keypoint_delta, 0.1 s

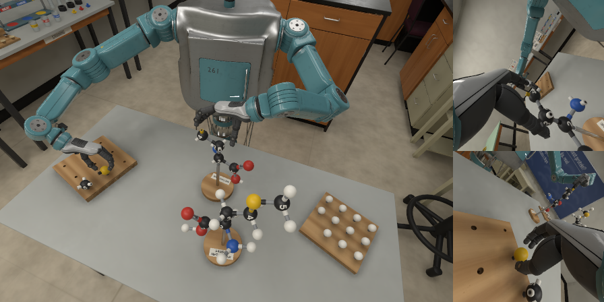R -416 711 503, 21 96 -18, 98 -21 2, 43, tips 15 18 124, 24 76 126, 6 76 126. L -7 493 483, -38 92 -10, 86 31 -41, 96, tips 15 12 123, 24 -105 124, 6 -106 125. Base. Camera 779, 4 77 64, 100 -5 0

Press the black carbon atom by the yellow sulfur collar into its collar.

R496483503505499501496501501t499500500i500501500m500501500 L504490501t500500500i500500500m500500500 B500500500
